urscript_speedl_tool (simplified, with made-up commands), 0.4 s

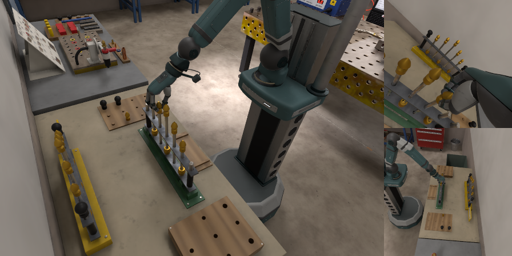R -92 580 720, -4 100 2, -89 -3 -45, 10, tips 15 33 124, 24 58 125, 7 58 125. Base. Camera 837, 4 69 72, 100 -5 0

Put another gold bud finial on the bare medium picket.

speedl(in_tool([0.000, -0.002, 0.009, 0.00, 0.00, 0.00]), a=5)
rq_move(255)
set_thumb([0.000, 0.000, 0.000])
set_index([0.000, 0.000, 0.000])
set_middle([0.000, 0.000, 0.000])
set_base([0.000, 0.000, 0.000])
